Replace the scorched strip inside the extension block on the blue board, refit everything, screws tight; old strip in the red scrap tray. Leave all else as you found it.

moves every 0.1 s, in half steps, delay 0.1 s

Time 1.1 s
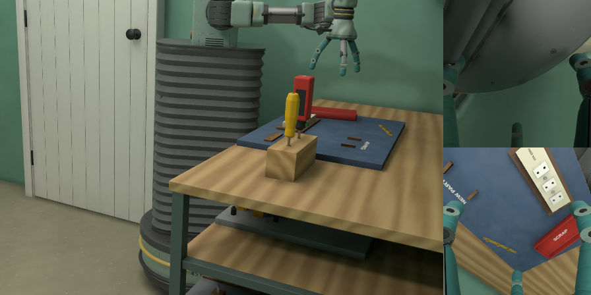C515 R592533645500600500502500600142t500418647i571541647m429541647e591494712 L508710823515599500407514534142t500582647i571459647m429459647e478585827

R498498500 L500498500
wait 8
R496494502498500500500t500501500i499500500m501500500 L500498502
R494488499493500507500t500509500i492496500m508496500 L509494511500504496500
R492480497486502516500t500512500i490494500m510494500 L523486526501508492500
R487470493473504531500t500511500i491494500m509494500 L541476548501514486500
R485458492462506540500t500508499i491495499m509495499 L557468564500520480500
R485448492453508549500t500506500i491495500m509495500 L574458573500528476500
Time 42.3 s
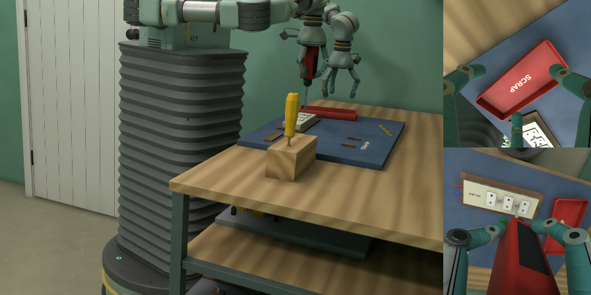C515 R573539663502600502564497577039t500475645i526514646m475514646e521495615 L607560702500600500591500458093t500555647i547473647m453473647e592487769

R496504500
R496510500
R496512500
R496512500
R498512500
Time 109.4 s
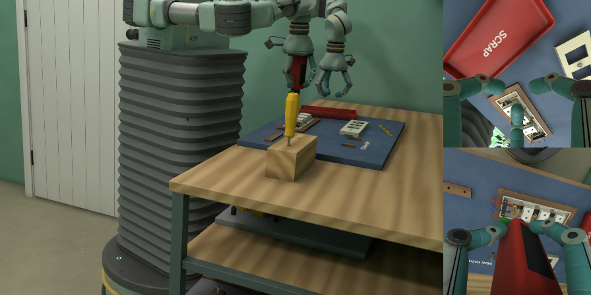C515 R560545641503600504564494577037t500477644i525512646m473511646e507498591 L597560679500600500591500458034t500525633i522487632m478488633e599484747

hold
hold
R496508500
hold
R498510500
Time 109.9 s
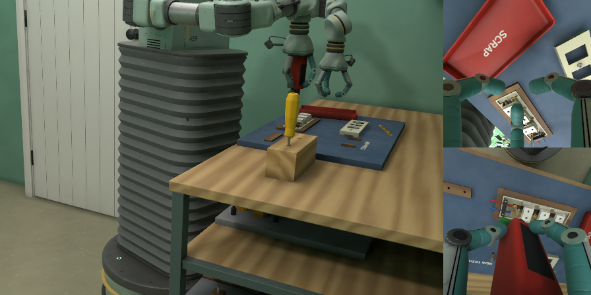C515 R560545641503600504564494577037t500477644i525512646m473511646e507498591 L597560679501600500591500458034t500525633i522487632m478488633e599484747

hold
hold
hold
R498508500
hold
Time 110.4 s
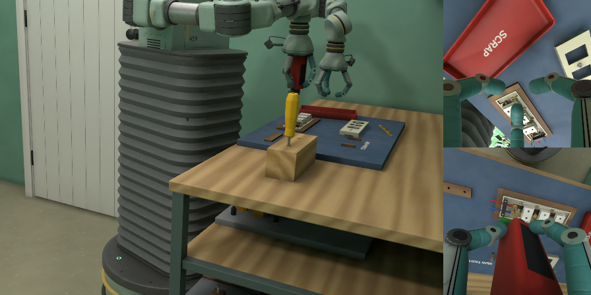C515 R560545641504600504564494577037t500477644i525512646m473511646e507498591 L597560679501600500591500458034t500525633i522487632m478488633e599484747

hold
hold
hold
R498510500
hold
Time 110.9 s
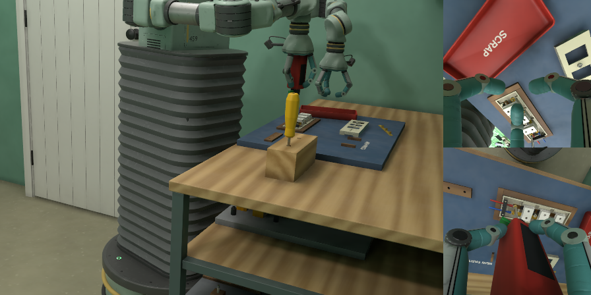C515 R560545641503600504564494577037t500477644i525512646m473511646e507498591 L597560679500600500591500458034t500525633i522487632m478488633e599484747

hold
hold
R498508500
hold
hold
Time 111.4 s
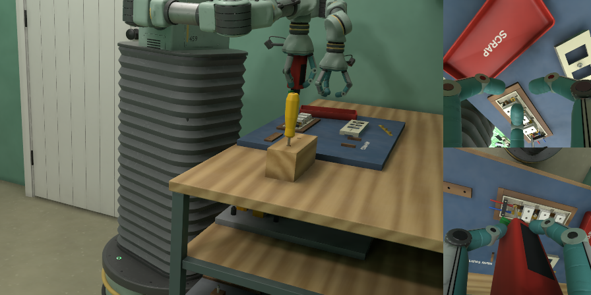C515 R560545641503600504564494577037t500477644i525512646m473511646e507498591 L597560679501600500591500458034t500525633i522487632m478488633e599484747

R496510500
hold
hold
hold
hold
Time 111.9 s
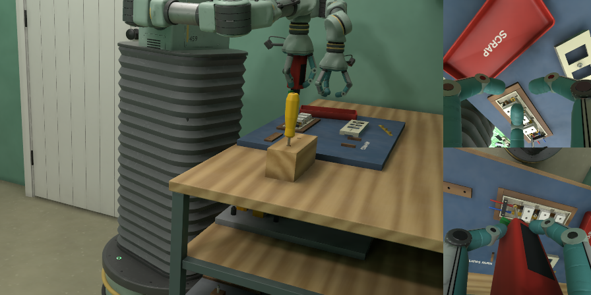C515 R560545641504600504564494577037t500477644i525512646m473511646e507498591 L597560679501600500591500458034t500525633i522487632m478488633e599484747

hold
hold
hold
hold
hold
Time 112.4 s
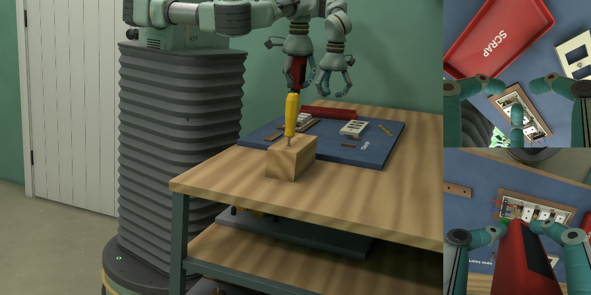C515 R560545641504600504564494577037t500477644i525512646m473511646e507498591 L597560679500600500591500458034t500525633i522487632m478488633e599484747

hold
hold
hold
hold
hold
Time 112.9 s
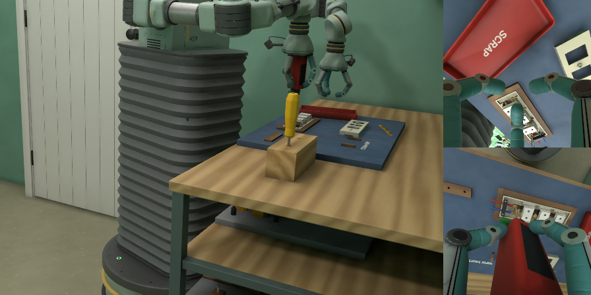C515 R560545641504600504564494577037t500477644i525512646m473511646e507498591 L597560679500600500591500458034t500525633i522487632m478488633e599484747

hold
hold
hold
hold
hold
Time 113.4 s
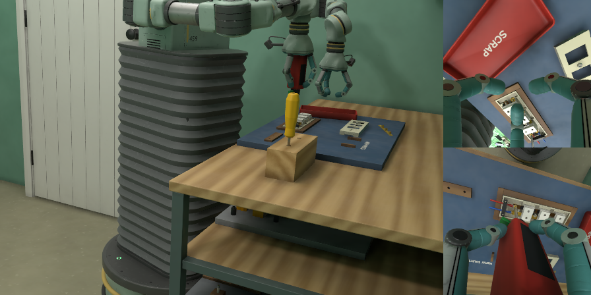C515 R560545641504600504564494577037t500477644i525512646m473511646e507498591 L597560679500600500591500458034t500525633i522487632m478488633e599484747

hold
hold
hold
hold
hold
